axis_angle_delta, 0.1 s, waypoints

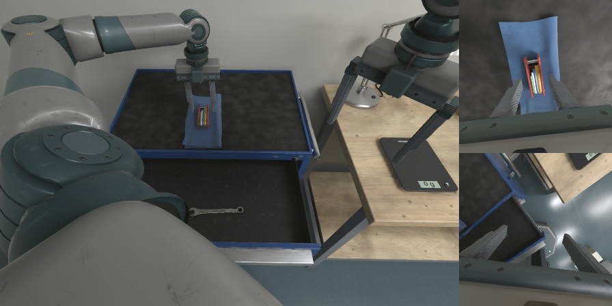R 514 96 357, 0 0 -100, 0 -100 0, 128. L 466 564 161, -6 -7 -100, 74 -67 0, 60. Camera 108 58 699, 42 44 -79, 72 -69 0

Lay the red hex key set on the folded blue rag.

right position: 0.0 0.0 0.0; rotation: 0.76 -0.63 0.17 0.1
left position: -4.8 -3.8 9.5; rotation: 0.72 -0.69 0.09 0.2
